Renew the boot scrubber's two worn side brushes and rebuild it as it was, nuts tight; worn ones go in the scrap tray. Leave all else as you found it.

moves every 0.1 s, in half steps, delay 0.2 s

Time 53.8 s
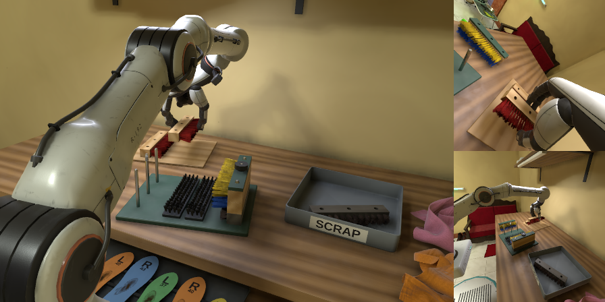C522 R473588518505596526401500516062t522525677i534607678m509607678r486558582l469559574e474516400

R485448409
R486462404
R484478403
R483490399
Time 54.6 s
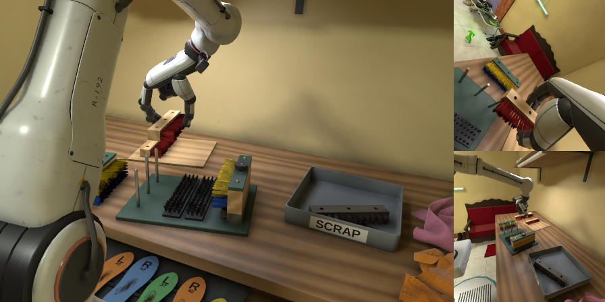C522 R466575479505596527401500516062t522525677i534607678m509607678r486560580l469559572e465484363

R483500401
R485500409
R491510436
R494520464
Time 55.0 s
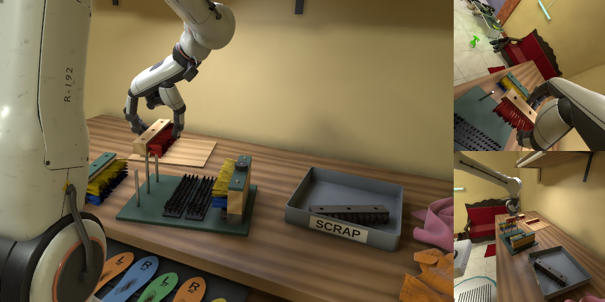C522 R462576457505596527401500516062t522525677i534607678m509607678r486560580l469559572e460478345

R498516486
hold
hold
R500498500498500501500
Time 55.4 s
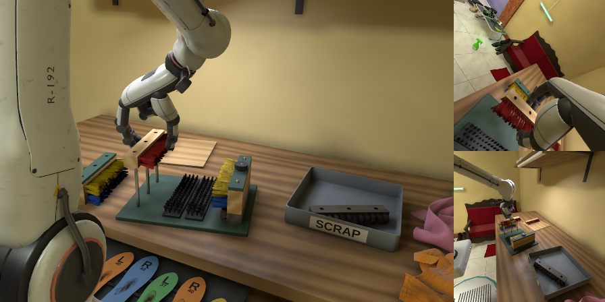C522 R460579450505596526401500516062t522525677i534607678m509607678r486560580l469559572e459477343

hold
hold
hold
R500498500
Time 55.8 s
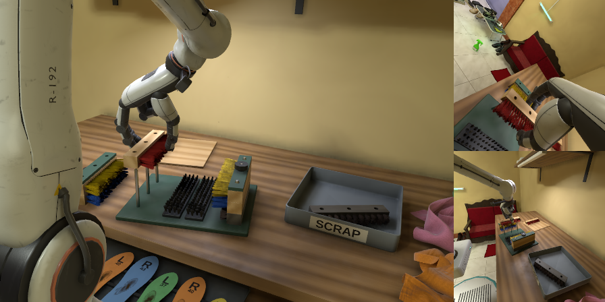C522 R460579451504597525401500516062t522525677i534607678m509607678r486560580l469559572e459477343

R500500500499500498500
R502502499
R501504498
R501504498
R499504498
